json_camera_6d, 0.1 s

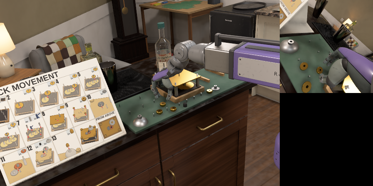R 91 13 1157, 13 89 45, -79 -18 58, 35, tips 15 21 122, 23 71 123, 6 71 123, -9 32 78, -18 32 70. Base. Camera 599, -12 -89 -45
{"arm": {"position": [0.091, 0.013, 1.157], "rotation": [-0.598, 0.426, -0.679, -0.792, -0.181, 0.584], "gripper": 0.035, "thumb": [0.015, 0.021, 0.122], "index": [0.023, 0.071, 0.123], "middle": [0.006, 0.071, 0.123], "ring": [-0.009, 0.032, 0.078], "little": [-0.018, 0.032, 0.070]}, "base": [0.000, 0.000, 0.000]}

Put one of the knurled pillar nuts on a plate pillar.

{"arm": {"position": [0.092, 0.016, 1.158], "rotation": [-0.599, 0.425, -0.679, -0.791, -0.180, 0.585], "gripper": 0.034, "thumb": [0.015, 0.022, 0.122], "index": [0.023, 0.071, 0.123], "middle": [0.006, 0.072, 0.123], "ring": [-0.009, 0.031, 0.077], "little": [-0.018, 0.032, 0.071]}, "base": [0.000, 0.000, 0.000]}
